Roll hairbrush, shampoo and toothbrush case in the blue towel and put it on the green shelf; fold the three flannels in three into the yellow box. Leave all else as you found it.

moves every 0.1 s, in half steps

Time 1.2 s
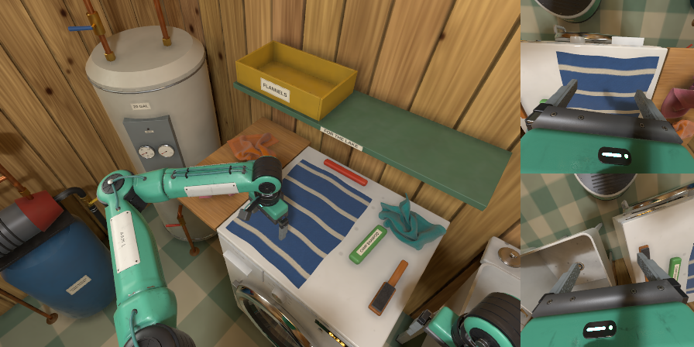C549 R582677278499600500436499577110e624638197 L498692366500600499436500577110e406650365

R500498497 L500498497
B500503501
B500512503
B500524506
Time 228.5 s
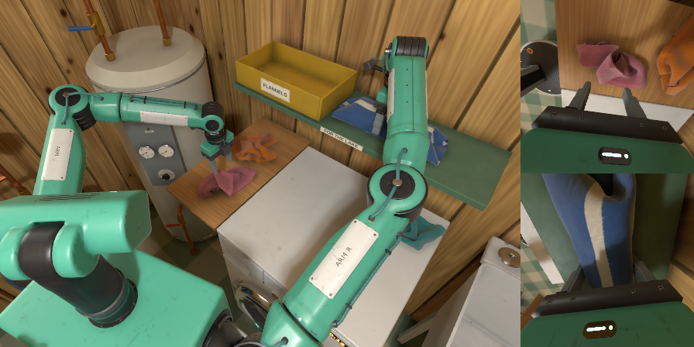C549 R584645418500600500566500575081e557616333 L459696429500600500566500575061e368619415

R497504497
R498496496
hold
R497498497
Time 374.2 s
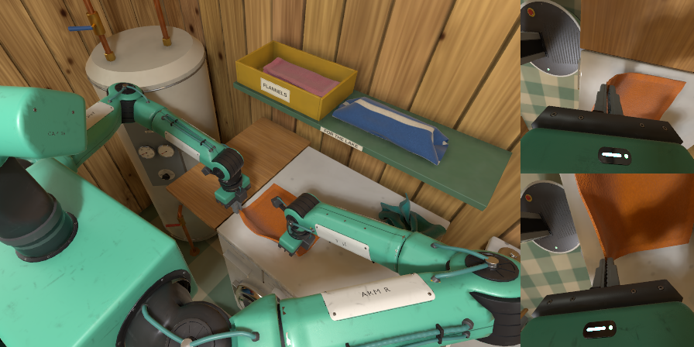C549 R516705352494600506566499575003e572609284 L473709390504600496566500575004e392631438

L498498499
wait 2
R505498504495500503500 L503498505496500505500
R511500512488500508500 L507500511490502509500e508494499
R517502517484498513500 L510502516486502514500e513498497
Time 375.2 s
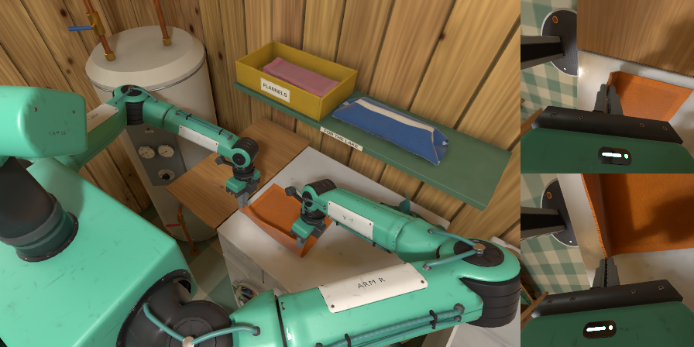C549 R522706357480597488564522573003e571611291 L477710396489597480565522573004e397633436

R516508518482498516500 L512508517483500517500
R516510518482500516500 L513508516484500516500
R513514519482500516500 L513510516483502514500
R513514519482500516500e489524545 L511512515482502516500
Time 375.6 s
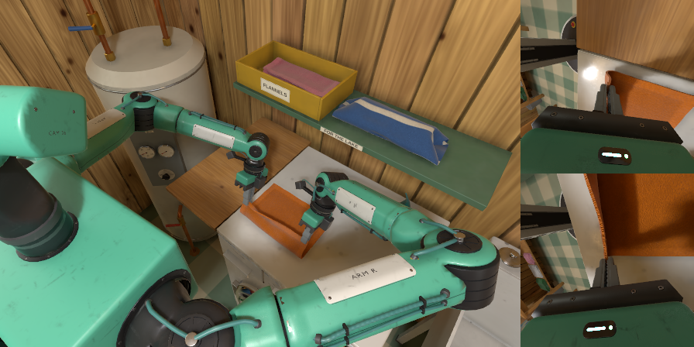C549 R526709362468591474560540570003e569616298 L480712400478592467562539568004e404637433

R513516516482498516500e486526545 L511514515482500516500
R511518515483498514500e485534543 L510514513483500517500
R511520515483500514500e483536546 L510516513483500517500e546522470
R510520513482500516500 L509516510483500517500e549520466
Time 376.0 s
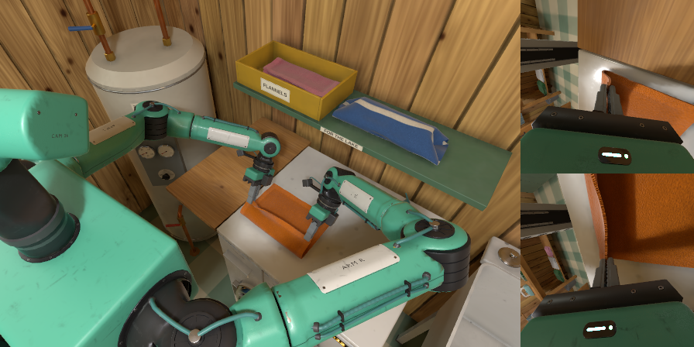C549 R529713366458583462553556563003e566622307 L483716403466583455556556561004e412642429

R508524512482500516500 L508520509483500514500
R507526511483498514500 L505522509483502514500
R505524509484498516500 L505518509484502516500
R503520505488500511500 L503514505488500511500
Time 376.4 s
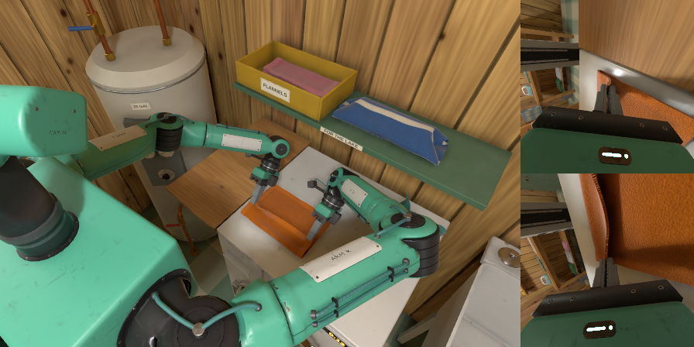C549 R531719368450573453546568557003e561631316 L485720405458573446550568553004e422648421

R502512501492500506500 L502510501492500506500
hold
R498500499 L496498499
hold
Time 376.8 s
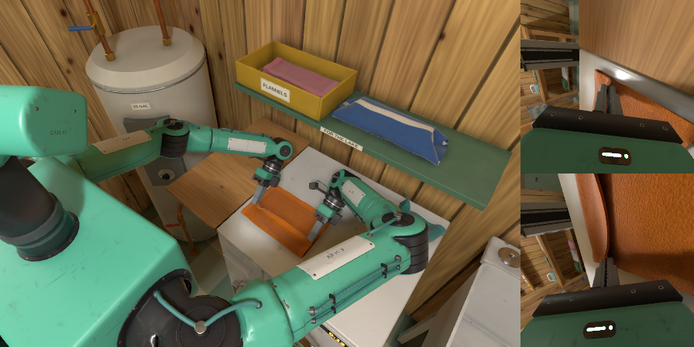C549 R532721369447568449543573553003e559634318 L486722406455568442547573550004e425650418

hold
L496498499499500502500
hold
R497498500499500502510 L498498499500500500510
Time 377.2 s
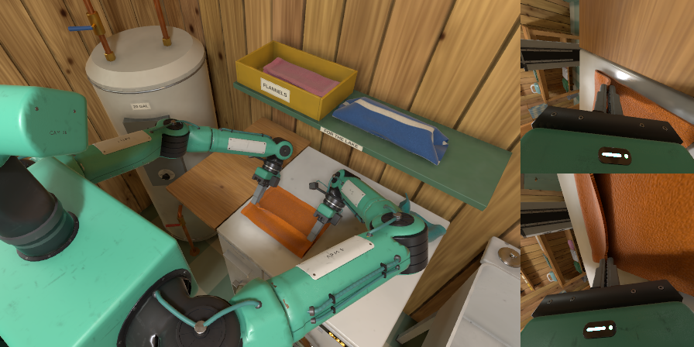C549 R532721369447568449543573553003e559634318 L486722406455568442547573549004e425650417

R497500500499500502507 L498498499500500500505
R499500502498500499509 L499498502500500500503
R500498503 L499496502
R500496503500500500510 L499494502500500500504
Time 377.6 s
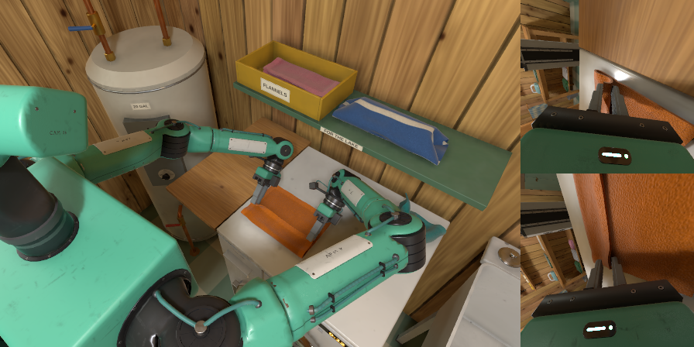C549 R532722369447568449543574552018e559634319 L486722406455568442546573550017e426650417

R500494500 L499494502
hold
R498496499
hold
hold
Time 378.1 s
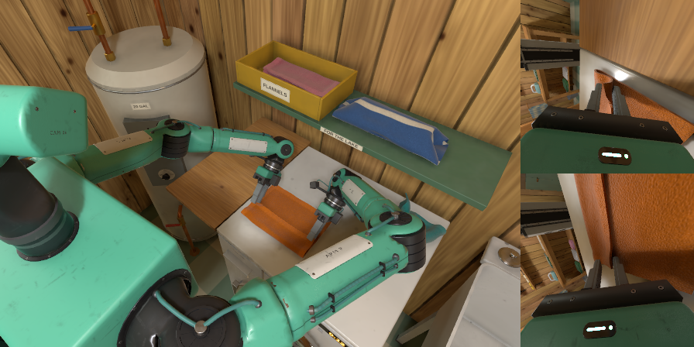C549 R533721369447567449543574552022e559634319 L487721407455568442546574549021e427650417

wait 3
L496496499
hold
hold
L497498497
hold
R497498500501500498500 L497498500501500498500
R505494507505500494500 L504494508507500495500
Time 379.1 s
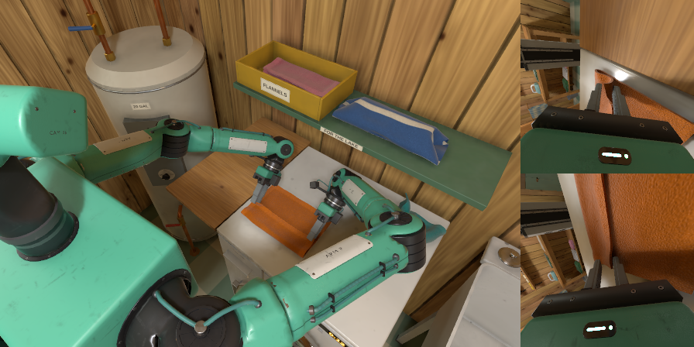C549 R533721369447567449543574553022e559634319 L486721407455568442546573550021e426650417

R511488515510500488500 L514490517513500490500
R516486521515500482500 L522486524517500486500
R519484524519500477500 L524486528523500482500
R519484521520500475500 L521486528524500481500e493466518
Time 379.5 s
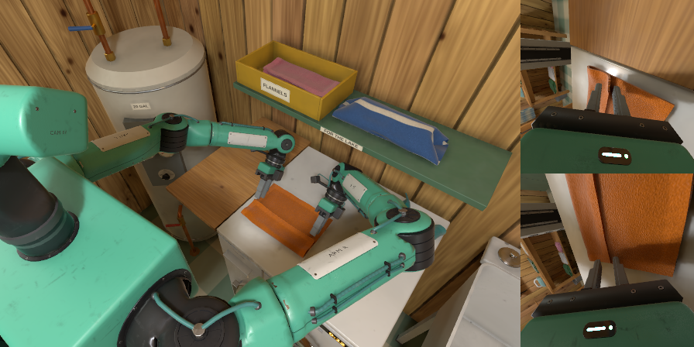C549 R537719374456579457551561560022e561628317 L491719412462579452553561558021e425645420

R516484518520500475504 L518486523525500479504
R514486517522500477500e508464491 L516486518525500479500
R514486517522500477500 L514486517524500481500
R514488517522498477500 L515490520525500482500
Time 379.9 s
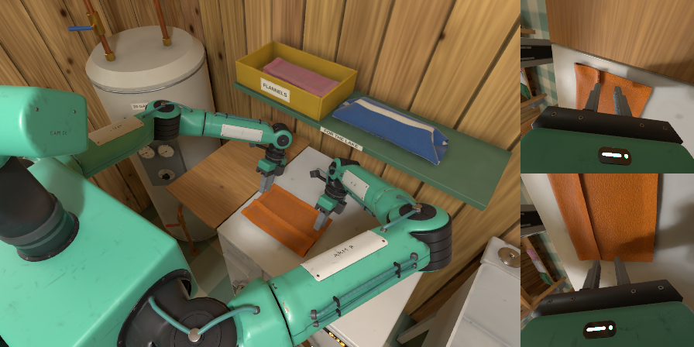C549 R540716378472591471561541568026e563620313 L495716417474591468561541568025e420638425

R514492517521498478500 L517492520525500479500
R519496521521500478500 L521496522525500479500
R524500525524500478500 L522502526525500479500
R525508529524500478500 L527510530524500478500
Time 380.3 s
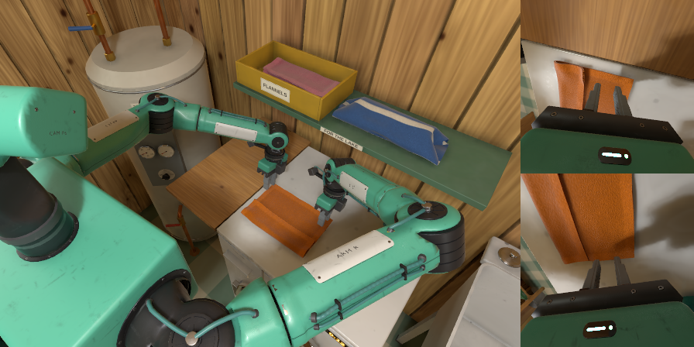C549 R545715383488598487565518574026e564615311 L500716422488598487565518574025e417634428

R526514532522500479503 L528516531522500479503e504498498
R521514528517500486500 L522516526516500484500e508500496
R514510517510500491500 L514510517510500491500
R505504507505500494500 L504504508
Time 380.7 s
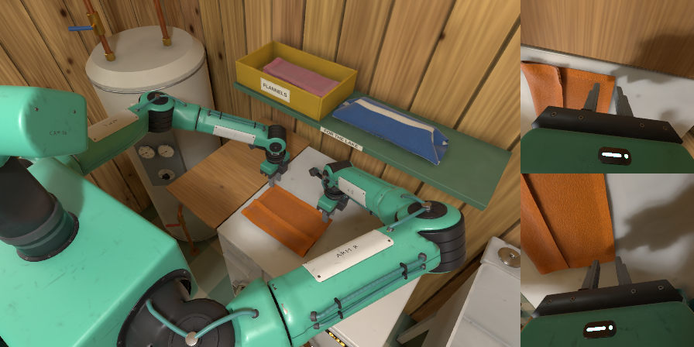C549 R550719389499600499567501575029e564615311 L506720428500600499566501575028e417633428

R499498502 L500498500
hold
hold
R500504500499500502500 L499504502
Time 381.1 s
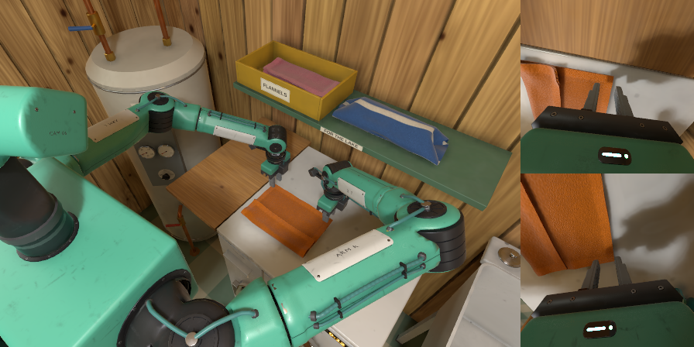C549 R550719389500600500566500575029e564615311 L506720428500600500566500575028e417633428

R500510500497500503500 L499510502496500502500
R502514501496500505500 L499514502495500503500
R502518501495500506500 L499518502495500503500
R498520499 L500520500497500503500
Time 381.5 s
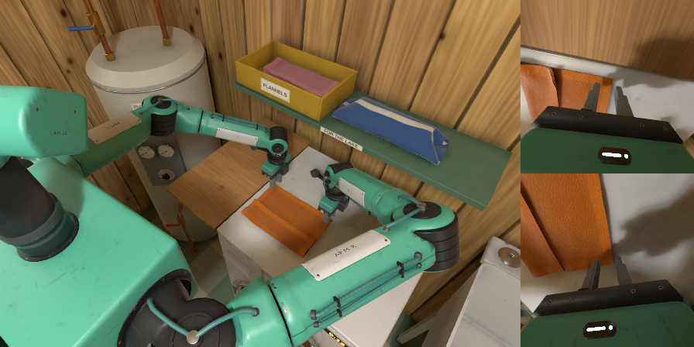C549 R551722389497600497566504575029e564618313 L506723429498600497566504575028e419636426

R497518497 L498520499
R498512499 L497514500
R498508499 L497508500
R498502499498500499497
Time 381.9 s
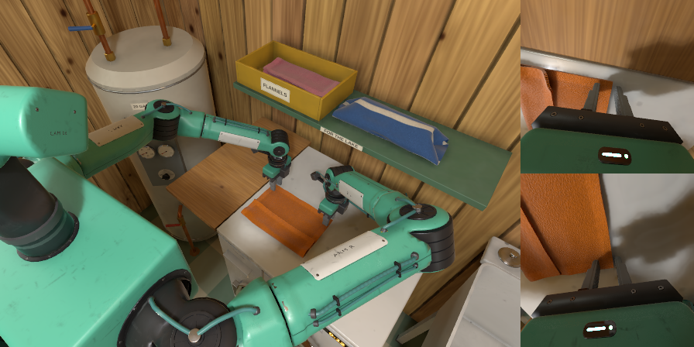C549 R551726389496600497566505575029e563620313 L507727429497600496566505575028e420639425

R498500499498500499509
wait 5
R498502499 L497502500
L497504500
hold
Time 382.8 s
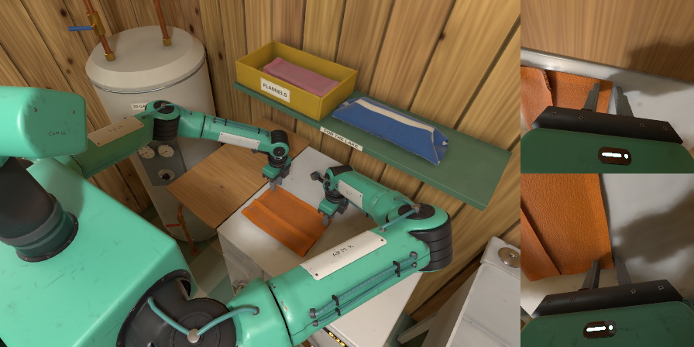C549 R551726389496600496566505575028e563621314 L507727429497600496566505575029e420639425

R497502497500500500496 L497504497500500500496
R495504496 L495504496
R495504496501500498496 L495504496500500500496
R494502495 L495504496
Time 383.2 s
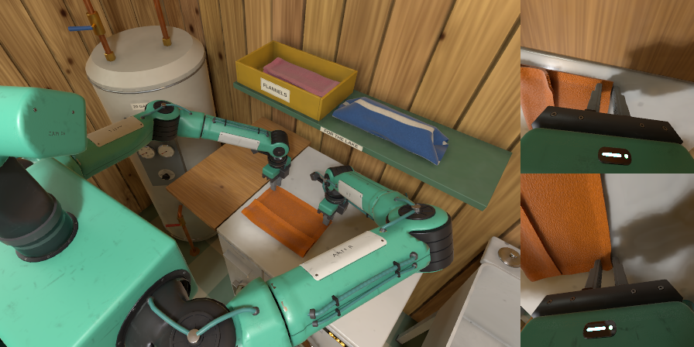C549 R551726389497600496566505575020e563620314 L506727428497600496566505575021e420639425

R495504496500500500496 L494504495500500500496
R494504495
R494502495500500500496 L493504496500500500496
R495504493 L493504496
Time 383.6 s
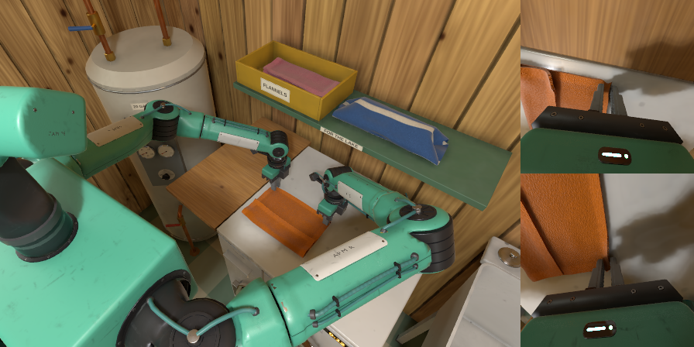C549 R550725388496600497566505575013e563620313 L506727428497600496566505575013e420639425

R495504493500500500497 L493504496500500500496
L493504496
R495504493498500499497 L493506496500500500497
L493504496
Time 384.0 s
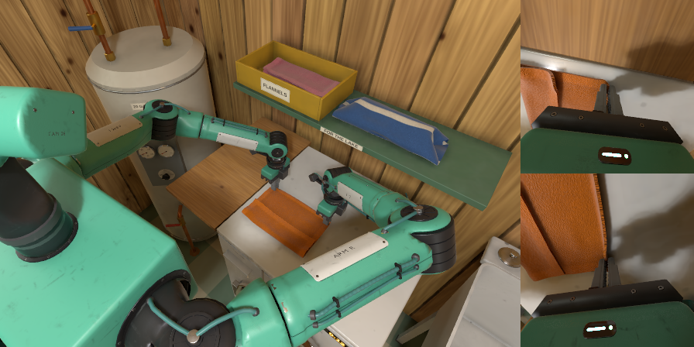C549 R550725388497600497566505575005e564620313 L505727427497600496566505575004e419639426

R497504495500500500497 L493504496500500500497
hold
R497504497
hold
hold
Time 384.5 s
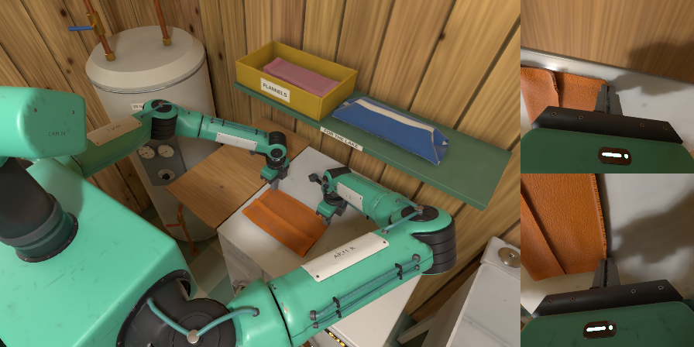C549 R549725388496600497566505575004e564620312 L505727427497600496566505575003e419639426

R495494493501500498506 L494494498503500500506
R492482491504500495500 L492484494505500497500
R491470490506500492500 L488472490508500494500
R487462487508500491500 L485462487509500492500
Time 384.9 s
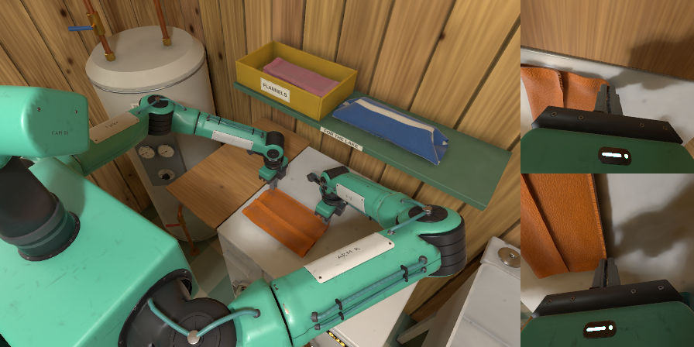C549 R548721386500600500566500575004e565617310 L504723425500600501566499575003e416636428

R484462482509500489500 L483460483510500491500
R481466479510500488500e510484472 L483464483512500489500
R479470478513500487500e511496468 L480470481513500487500
R479474478514500486500e510494469 L478474479513500487500
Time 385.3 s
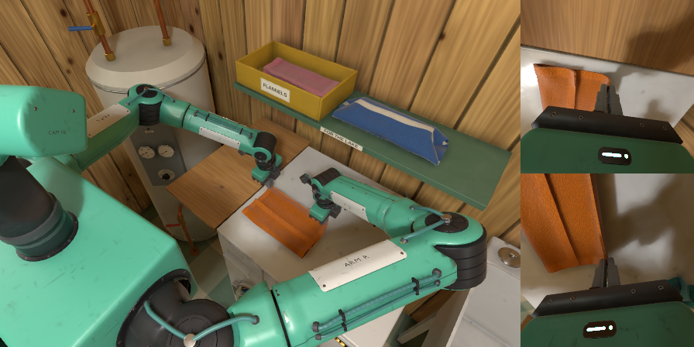C549 R544714382509599509566487574004e567612303 L500716421509599510565486574003e409630432

R478476476513500485500 L476478475513500487500
R476480475512500486500 L475478474515500489500e481476510
R476486472512500486500 L472484474516500487500e482480509
R475490471513500485500 L473490473514502486500e484488507
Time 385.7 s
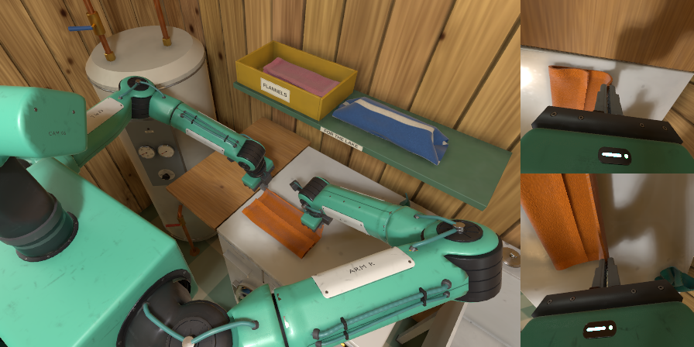C549 R540711376520596519564473572004e569610298 L495712416519596521564472572003e404625435

R472496471513500485500e505522481 L473496473513500487500e486498504
R472502471512500486500e509538476 L472502474515500489500
R473506473513500487500e506534484 L473506473515500489500
R475506471513500487500e502526494 L473508473513500487500
